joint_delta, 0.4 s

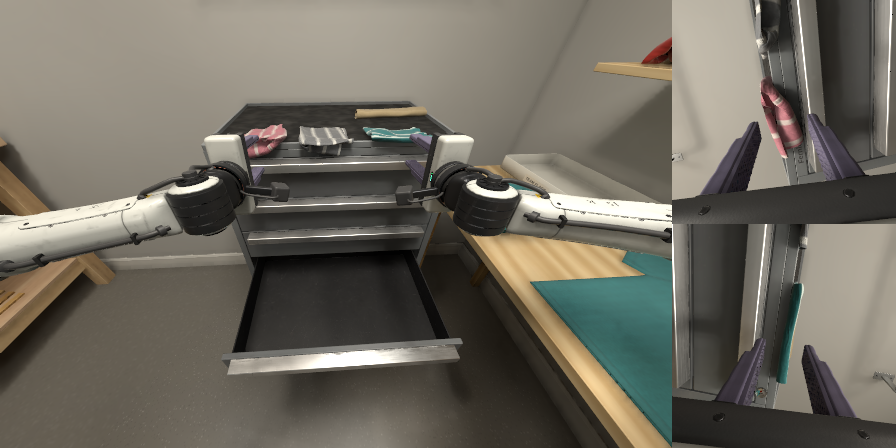R joints 91 54 -95 121 4 -67 1, 640 -207 978, 99 1 -11, 11 0 99, 46. L joints 85 42 -85 117 8 -76 -5, 647 151 973, 99 1 -16, -16 0 -99, 59. Torso joints 198. Base. Head -3 40. Camera 155 -4 1177, 77 -4 -64, -5 -100 0

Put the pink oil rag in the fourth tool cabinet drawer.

R494481504455493526500497 L496488499464487524498497
